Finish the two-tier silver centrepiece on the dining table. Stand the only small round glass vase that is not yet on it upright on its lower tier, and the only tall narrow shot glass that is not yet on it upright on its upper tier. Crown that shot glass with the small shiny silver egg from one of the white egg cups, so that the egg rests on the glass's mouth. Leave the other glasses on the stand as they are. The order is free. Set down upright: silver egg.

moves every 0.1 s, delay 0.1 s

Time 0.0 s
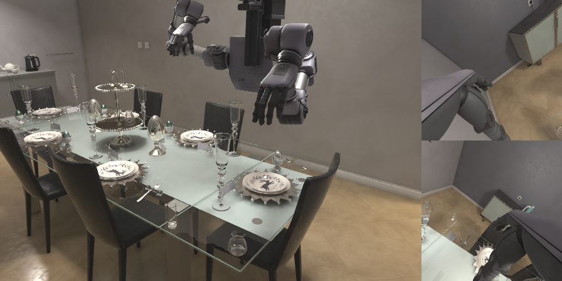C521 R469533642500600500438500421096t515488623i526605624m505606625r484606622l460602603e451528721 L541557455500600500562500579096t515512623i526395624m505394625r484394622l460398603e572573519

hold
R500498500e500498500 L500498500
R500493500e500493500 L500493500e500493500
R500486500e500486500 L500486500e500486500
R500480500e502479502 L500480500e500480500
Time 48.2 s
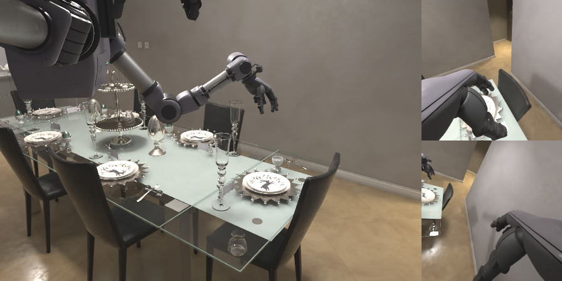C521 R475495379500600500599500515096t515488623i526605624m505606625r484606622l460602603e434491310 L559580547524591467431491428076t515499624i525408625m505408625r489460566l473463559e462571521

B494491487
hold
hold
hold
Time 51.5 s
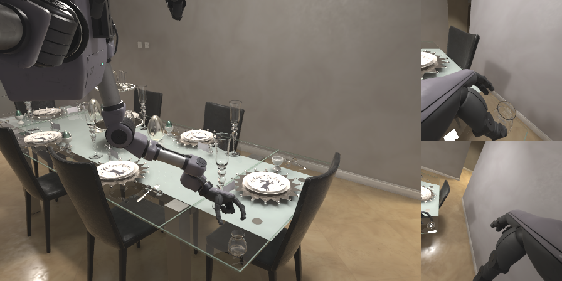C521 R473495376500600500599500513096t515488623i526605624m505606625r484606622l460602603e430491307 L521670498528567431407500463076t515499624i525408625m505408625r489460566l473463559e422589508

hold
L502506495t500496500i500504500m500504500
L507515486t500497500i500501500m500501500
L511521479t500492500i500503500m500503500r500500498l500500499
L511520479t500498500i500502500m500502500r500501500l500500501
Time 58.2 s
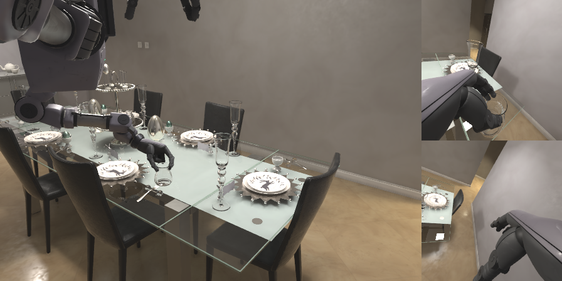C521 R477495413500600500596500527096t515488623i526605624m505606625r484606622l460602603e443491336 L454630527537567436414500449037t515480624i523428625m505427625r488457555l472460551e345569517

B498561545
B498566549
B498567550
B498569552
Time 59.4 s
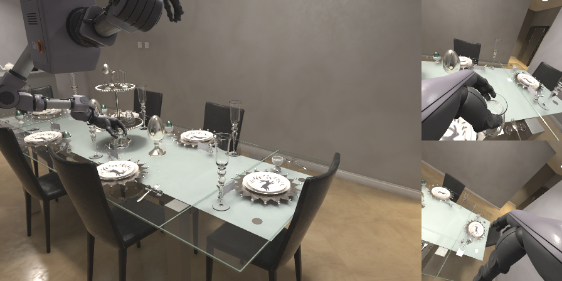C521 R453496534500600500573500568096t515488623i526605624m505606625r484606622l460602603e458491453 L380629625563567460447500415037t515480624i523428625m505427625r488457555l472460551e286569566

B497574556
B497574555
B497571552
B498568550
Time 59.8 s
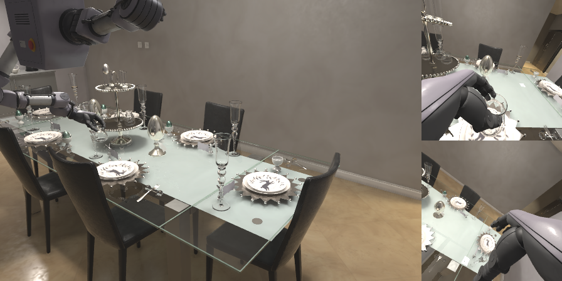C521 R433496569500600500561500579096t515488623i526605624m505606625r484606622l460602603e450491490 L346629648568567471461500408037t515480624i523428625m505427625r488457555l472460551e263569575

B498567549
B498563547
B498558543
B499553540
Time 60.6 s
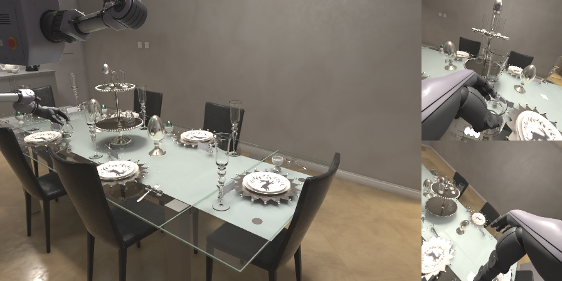C521 R393496615500600500541500591096t515488623i526605624m505606625r484606622l460602603e429491542 L291629672573567487483500401037t515480624i523428625m505427625r488457555l472460551e227569581

B500528520
B500522517
B500516512
B500510508
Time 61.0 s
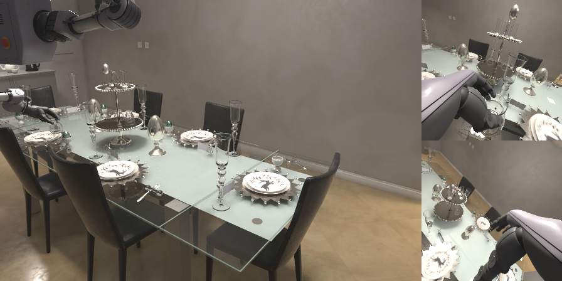C521 R384495624500600500537500593096t515488623i526605624m505606625r484606622l460602603e423491553 L278630675574567491488500401037t515480624i523428625m505427625r488457555l472460551e219569582

hold
hold
hold
hold
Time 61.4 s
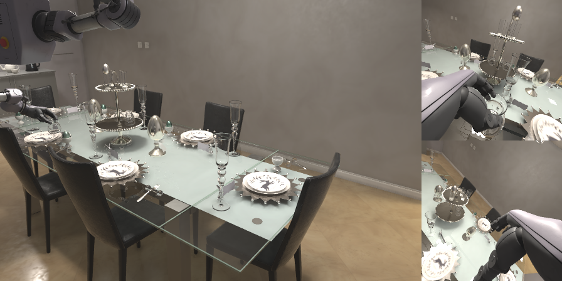C521 R383495625500600500536500593096t515488623i526605624m505606625r484606622l460602603e422491554 L277630675574567491489500401037t515480624i523428625m505427625r488457555l472460551e218569582

hold
L501496515
L501493531
L502490546
L502489550
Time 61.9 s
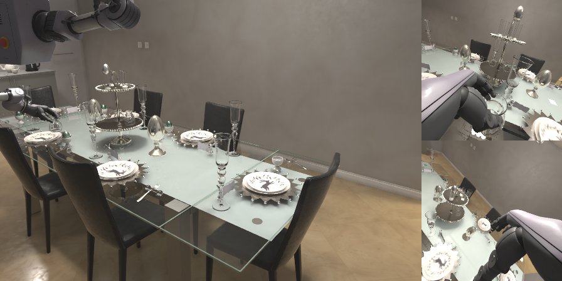C521 R383495625500600500536500593096t515488623i526605624m505606625r484606622l460602603e422491554 L278628681574567491489500401037t515480624i523428625m505427625r488457555l472460551e217572586

L503488554
L503488554500501500500
L503489555
L503489555
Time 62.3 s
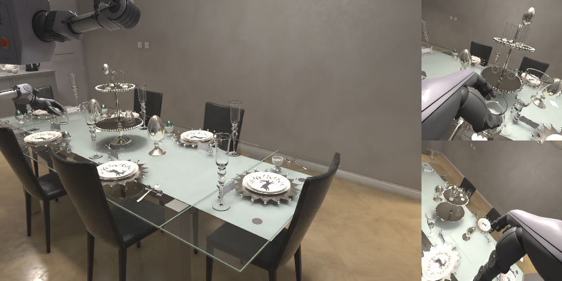C521 R383495625500600500536500593096t515488623i526605624m505606625r484606622l460602603e422491554 L279624702574567490488499401037t515480624i523428625m505427625r488457555l472460551e215581605

L505490553
L506490555
L507491556501500500500
L508493555
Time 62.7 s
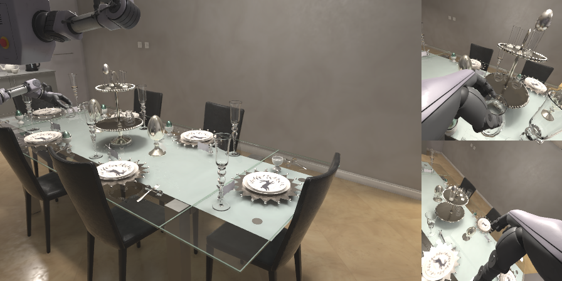C521 R383495625500600500536500593096t515488623i526605624m505606625r484606622l460602603e422491554 L281620725574567490487499401037t515480624i523428625m505427625r488457555l472460551e217586627

L511495553
L514497554500500501500
L519502552
L523508546
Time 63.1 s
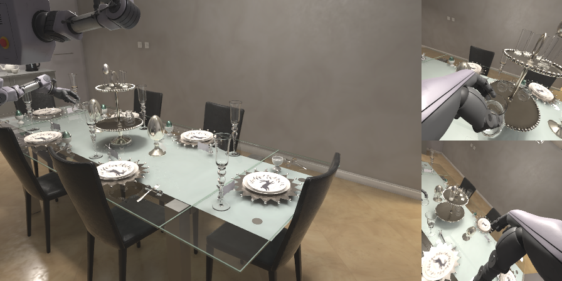C521 R383495625500600500536500593096t515488623i526605624m505606625r484606622l460602603e422491554 L286617750574567490487500401037t515480624i523428625m505427625r488457555l472460551e229586653

L531519531501500500500
L537528517
L541535502500500502500
L542537497500500503500
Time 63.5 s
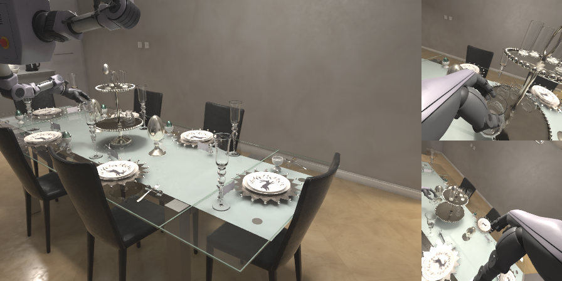C521 R383495625500600500536500593096t515488623i526605624m505606625r484606622l460602603e422491554 L299626761574567489486500401037t515480624i523428625m505427625r488457555l472460551e245584663

L538535494501500503500
L533531495
L526524496
L522519497500499501500
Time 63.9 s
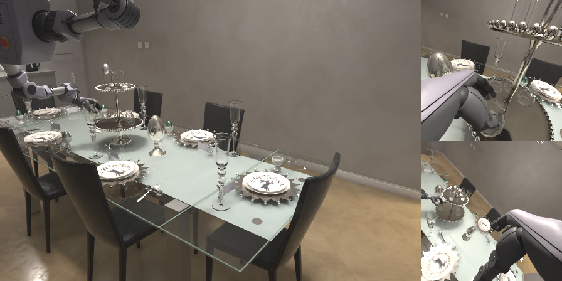C521 R383495625500600500536500593096t515488623i526605624m505606625r484606622l460602603e422491554 L314640759572569490485500401037t515480624i523428625m505427625r488457555l472460551e257581666

L515514498
L511510498
L505507499
L503506500
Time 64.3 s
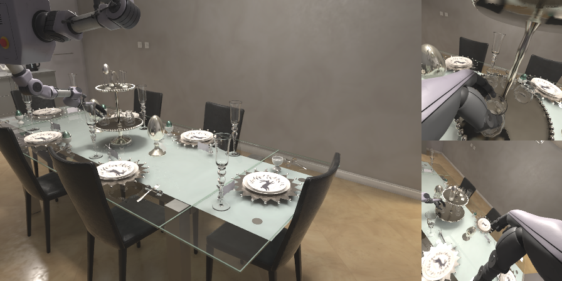C521 R383495625500600500536500593096t515488623i526605624m505606625r484606622l460602603e422491554 L320645758571569490486500401037t515480624i523428625m505427625r488457555l472460551e261580668

L501505501
L500504501
hold
hold
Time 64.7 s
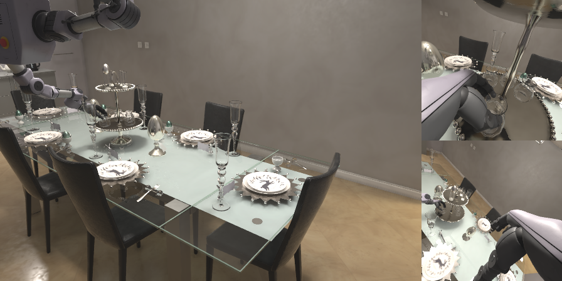C521 R383495625500600500536500593096t515488623i526605624m505606625r484606622l460602603e422491554 L321647759571569490486500401037t515480624i523428625m505427625r488457555l472460551e261579669

hold
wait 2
L501500499
hold
hold
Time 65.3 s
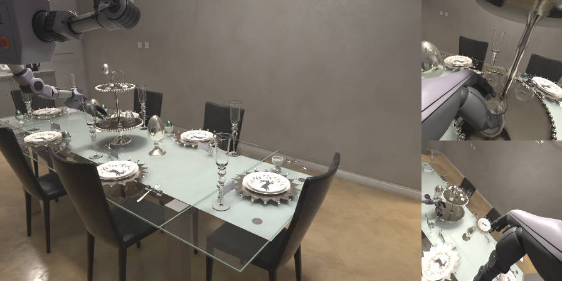C521 R383495625500600500536500593096t515488623i526605624m505606625r484606622l460602603e422491554 L321647758571569490486500401037t515480624i523428625m505427625r488457555l472460551e261579669

hold
L500501500t501491499i500504500m500504499
Lt500497500i500501500m500502500
Lt500501500i500499500m500499500
hold
Lt500501500i500499500m500499500
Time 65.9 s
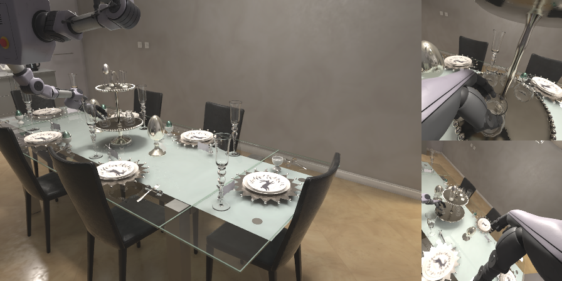C521 R383495625500600500536500593096t515488623i526605624m505606625r484606622l460602603e422491554 L321647758571569490486500401039t515481625i523427625m505427625r488457555l472460551e261579669

Li500499500m500499500
Lt500503500i500497500m500496500
Lt500506500i501493500m500492500r500501503l500501502
Lt500509500i501490500m500490500r500502506l501502505
Lt500507500m500493500r500503507l501502506
Lt500504500r500502506l500501505
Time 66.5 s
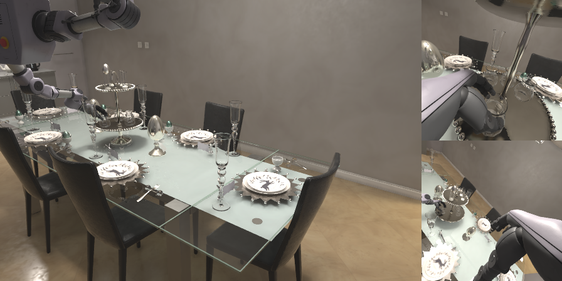C521 R383495625500600500536500593096t515488623i526605624m505606625r484606622l460602603e422491554 L321647758571569490486500401052t515487625i523421625m505419625r488459558l473461553e261579669

Lr500500505l500500504
L499499500i500499500
L495495500t500503500i500496500m500497500
L490491501500500499500r500500501
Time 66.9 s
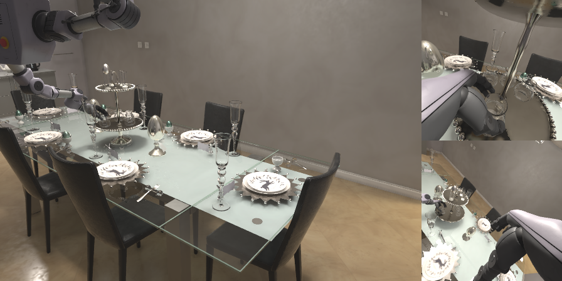C521 R383495625500600500536500593096t515488623i526605624m505606625r484606622l460602603e422491554 L321647758571569490486500401060t515491625i524416625m505416625r489460565l473462559e261579669

L484486502
L479481503
L471475504499501499500
L465470505499501498500
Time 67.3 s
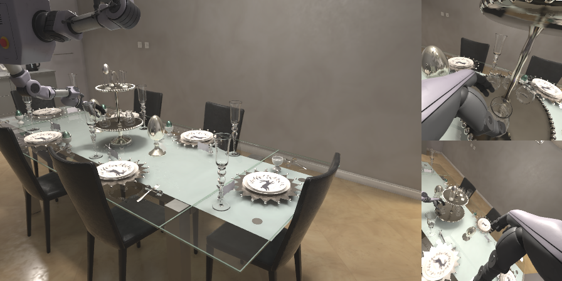C521 R383495625500600500536500593096t515488623i526605624m505606625r484606622l460602603e422491554 L314641759572569490486500401066t515493625i524413625m505413625r489460566l473462559e254582665

L460467506500500498500
L457468505500500498500
L453477504
L449487504
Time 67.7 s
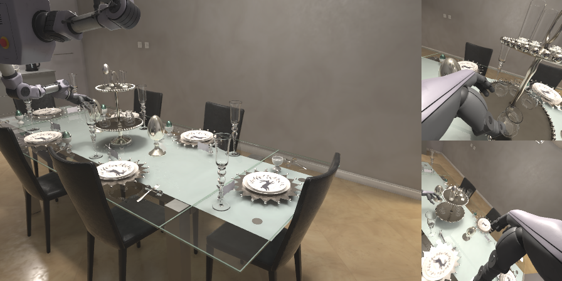C521 R383495625500600500536500593096t515488623i526605624m505606625r484606622l460602603e422491554 L297628761573567490486500401066t515494625i524413625m505413625r489460566l473462559e239584663

L446497502
L446502502
L447506501
L448508501
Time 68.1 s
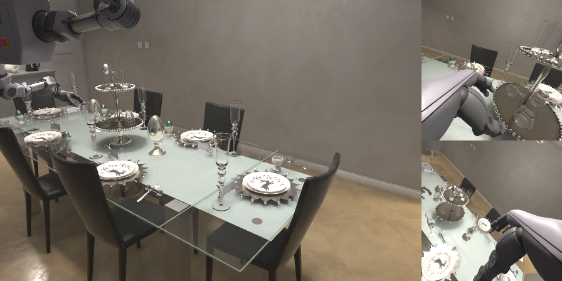C521 R383495625500600500536500593096t515488623i526605624m505606625r484606622l460602603e422491554 L278626762574567489486500401066t515494625i524413625m505413625r489460566l473462559e225582664

L456508501
L465507501
L480505500
hold
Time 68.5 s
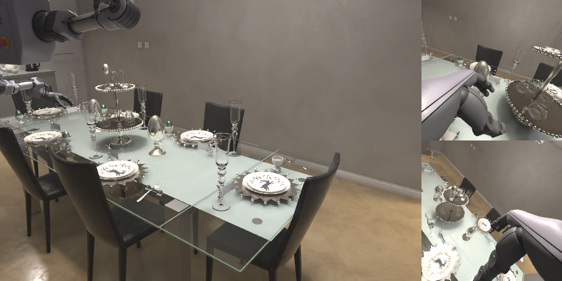C521 R383495625500600500536500593096t515488623i526605624m505606625r484606622l460602603e422491554 L260629763574567489486500401066t515494625i524413625m505413625r489460566l473462559e212577665

hold
hold
hold
hold
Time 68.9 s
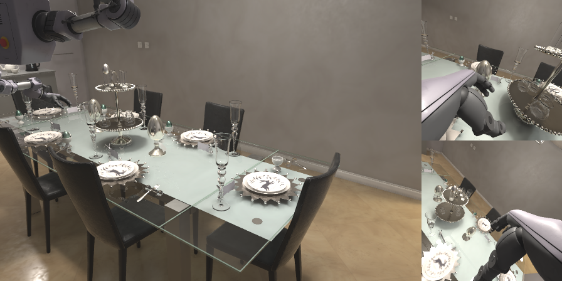C521 R383495625500600500536500593096t515488623i526605624m505606625r484606622l460602603e422491554 L258630763574567489486500401066t515494625i524413625m505413625r489460566l473462559e211577666

hold
hold
hold
hold
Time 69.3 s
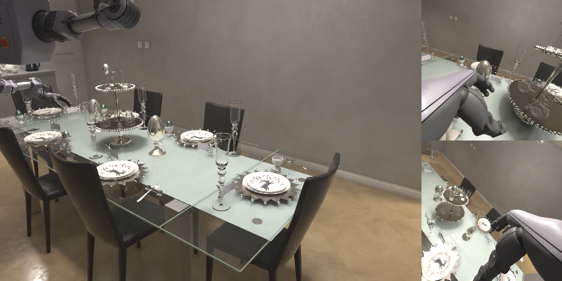C521 R383495625500600500536500593096t515488623i526605624m505606625r484606622l460602603e422491554 L258630763574567489486500401066t515494625i524413625m505413625r489460566l473462559e211577666

hold
hold
hold
hold
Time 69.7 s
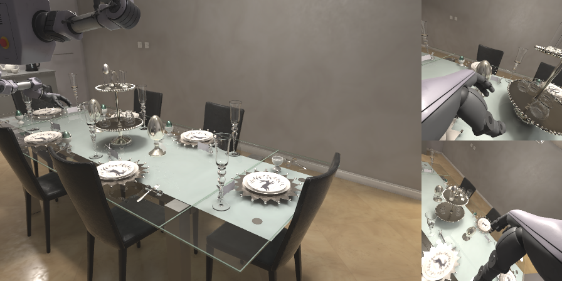C521 R383495625500600500536500593096t515488623i526605624m505606625r484606622l460602603e422491554 L258630763574567489486500401066t515494625i524413625m505413625r489460566l473462559e211577666

done
